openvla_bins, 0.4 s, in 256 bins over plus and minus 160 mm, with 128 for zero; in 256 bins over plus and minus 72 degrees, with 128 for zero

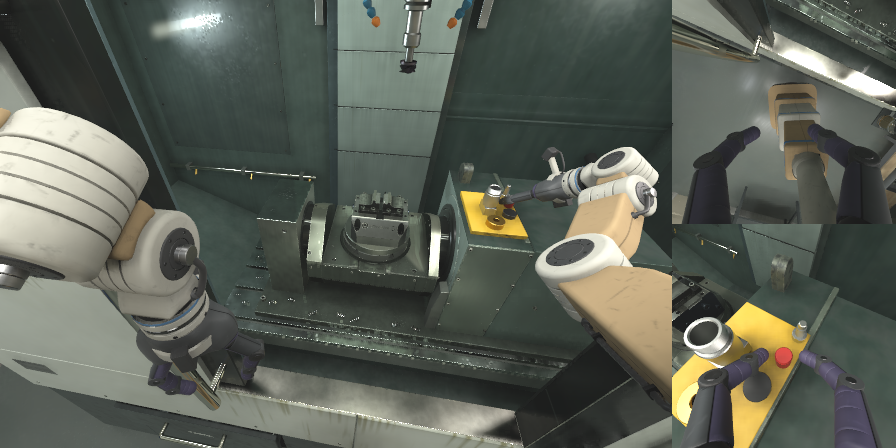R 446 -63 740, -24 11 96, 94 -22 26, 35, tips 0 -26 146, 0 25 147. L -152 199 378, 0 76 65, 97 -17 20, 55, tips 0 36 146, 0 -36 146. Base. Head -15 40. Camera 1627, 0 -76 -64

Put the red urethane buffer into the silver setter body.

128 128 128 128 128 128 50 128 132 128 128 124 128 128 128 128 128 128 128 111 128 128 128 128 128 128 128 128 128 128 128
